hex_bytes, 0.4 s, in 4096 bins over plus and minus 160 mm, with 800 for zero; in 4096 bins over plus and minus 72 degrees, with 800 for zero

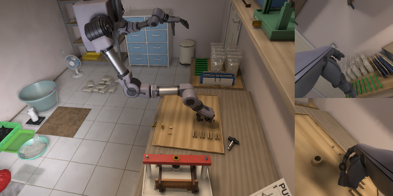R 273 833 830, 0 100 0, 100 0 2, 12, tips 15 27 108, 22 63 110, 5 44 65, -12 42 58, -28 39 53. L 218 525 1530, 43 90 -2, -90 43 4, 96, tips 15 12 123, 26 -105 124, 5 -106 125, -16 -106 122, -40 -102 103. Base. Camera 872, -5 61 79, 100 8 0

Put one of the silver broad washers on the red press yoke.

3A16D45867FA7FC891FFF800800800800800800800800800800800800800800800800800800800800800000800800800800800800800800800800800800800800800800800800
